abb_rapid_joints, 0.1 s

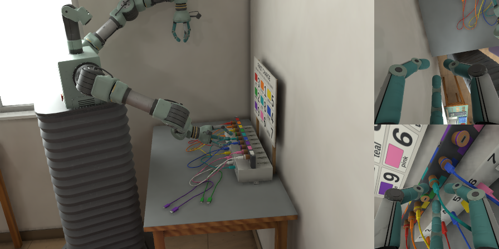R joints 64 32 -113 93 18 -102 -26, 636 -252 110, 91 -32 -27, -25 9 -96, 32, tips 0 -24 146, 20 12 147, -21 12 147. L joints 129 10 -132 43 -84 122 -110, 600 177 528, 0 0 -100, 0 -100 0, 30, tips 0 23 147, 20 -11 147, -20 -11 147. Torso joints 443. Camera -118 -1737 902, 32 86 -39, 93 -37 -7
T_ROB_R: MoveAbsJ [64.5,31.8,-112.8,92.9,18.4,-102.0,-25.6], vmax, fine, tool0;
T_ROB_R: g_MoveTo 31.8;
T_ROB_R: Set_thumb [0.0,-24.2,146.4];
T_ROB_R: Set_index [20.3,12.0,146.6];
T_ROB_R: Set_middle [-20.7,11.8,146.6];
T_ROB_L: MoveAbsJ [129.1,10.5,-131.7,43.4,-84.0,122.5,-110.2], vmax, fine, tool0;
T_ROB_L: g_MoveTo 29.6;
T_ROB_L: Set_thumb [0.0,22.8,146.9];
T_ROB_L: Set_index [19.6,-11.3,146.7];
T_ROB_L: Set_middle [-19.9,-11.5,146.6];
Set_torso [443.0];

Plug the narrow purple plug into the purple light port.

T_ROB_R: MoveAbsJ [66.5,36.0,-108.6,104.7,28.9,-107.8,-29.0], vmax, fine, tool0;
T_ROB_R: g_MoveTo 22.7;
T_ROB_R: Set_thumb [0.0,-21.2,146.4];
T_ROB_R: Set_index [17.3,10.0,146.6];
T_ROB_R: Set_middle [-17.7,9.9,146.6];
T_ROB_L: MoveAbsJ [129.2,10.5,-131.7,43.6,-84.0,122.4,-110.1], vmax, fine, tool0;
T_ROB_L: g_MoveTo 30.5;
T_ROB_L: Set_thumb [0.0,23.0,146.5];
T_ROB_L: Set_index [20.2,-11.8,146.7];
T_ROB_L: Set_middle [-20.1,-11.8,146.7];
